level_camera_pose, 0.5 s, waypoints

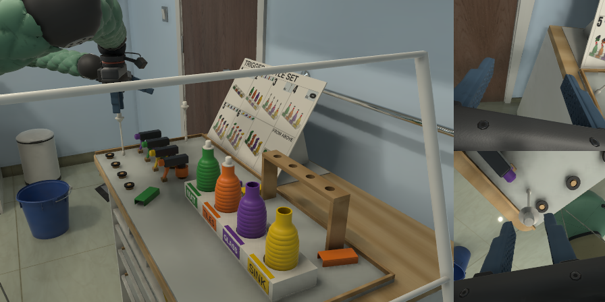R -320 336 1163, 0 100 -1, 1 -1 -100, 34. L -280 347 1449, 89 41 22, 24 0 -97, 78. Base. Camera 498, 0 38 93, 100 0 0
R420584541500600499501499400034 L430587612589541522524500403078 B500500500

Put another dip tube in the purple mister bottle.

R420589541
